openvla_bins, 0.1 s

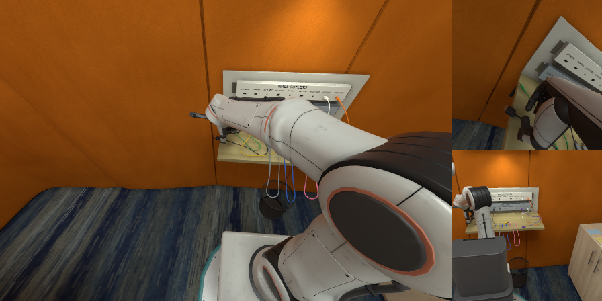R 2 -66 752, -2 63 78, 30 -74 60, 4, tips 25 48 155, 25 85 157, 9 62 105, -14 57 94, -30 55 84. Base. Camera 1418, 0 -67 -74

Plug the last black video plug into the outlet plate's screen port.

128 129 129 128 127 127 8 128 128 128 128 128 128 128 128 128 128 128 128 128 128 128 128 128 128
